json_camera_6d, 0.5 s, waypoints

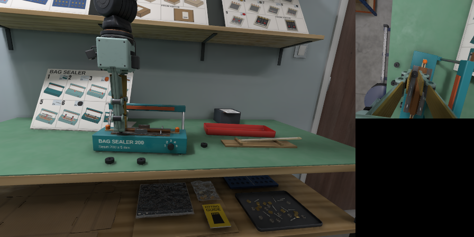R -184 14 534, -4 97 22, -9 -23 97, 22. Base. Camera 237, 4 -97 -23
{"arm": {"position": [-0.184, 0.014, 0.534], "rotation": [-0.995, -0.022, -0.094, -0.086, -0.228, 0.970], "gripper": 0.022}, "base": [0.000, 0.000, 0.000]}

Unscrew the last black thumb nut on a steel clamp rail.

{"arm": {"position": [-0.184, 0.014, 0.534], "rotation": [-0.634, 0.151, -0.758, -0.772, -0.172, 0.611], "gripper": 0.017}, "base": [0.000, 0.000, 0.000]}
